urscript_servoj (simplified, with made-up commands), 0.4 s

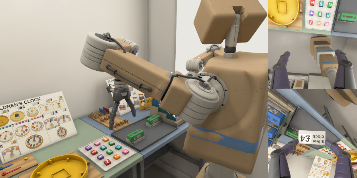R joints 105 54 -115 139 -59 -29 48, 366 -254 164, 44 18 -88, -48 87 -7, 75, tips 0 -48 146, 0 44 147. L joints 118 23 -101 105 -83 25 -98, 368 181 273, 0 0 -100, 0 -100 0, 126, tips 0 75 146, 0 -74 147. Torso joints 603. Base. Camera -151 747 636, 60 -75 -29, -78 -62 -3
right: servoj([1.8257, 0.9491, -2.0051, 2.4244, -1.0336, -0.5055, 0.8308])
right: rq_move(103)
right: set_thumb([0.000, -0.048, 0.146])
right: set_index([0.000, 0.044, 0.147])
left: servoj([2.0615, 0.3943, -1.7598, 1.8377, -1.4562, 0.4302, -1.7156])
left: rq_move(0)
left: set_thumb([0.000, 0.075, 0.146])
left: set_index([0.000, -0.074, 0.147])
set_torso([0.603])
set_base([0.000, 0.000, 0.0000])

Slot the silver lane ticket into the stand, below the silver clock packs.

right: servoj([1.5681, 1.3564, -2.0012, 2.3704, -0.5435, -0.7021, 0.2369])
right: rq_move(132)
right: set_thumb([0.000, -0.040, 0.146])
right: set_index([0.000, 0.031, 0.146])
left: servoj([2.0617, 0.3955, -1.7590, 1.8404, -1.4563, 0.4300, -1.7140])
set_base([0.000, 0.000, -0.0003])
